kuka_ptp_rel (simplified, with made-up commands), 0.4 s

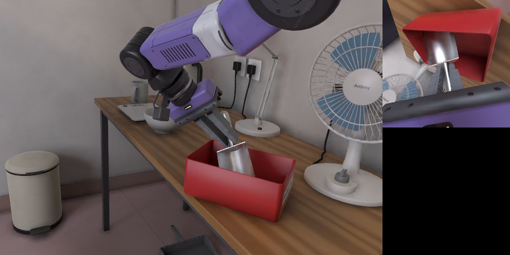R joints -1 58 -140 121 -7 -96 66, 533 319 131, 63 37 -68, -77 24 -59, 16. Torso joints 563. Camera 595 -349 370, -21 93 -31, 97 24 7

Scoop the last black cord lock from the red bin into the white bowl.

PTP_REL {A1 -4.48, A2 1.96, A3 11.29, A4 -3.79, A5 18.58, A6 1.65, A7 -10.14}
GRIP(0.0)
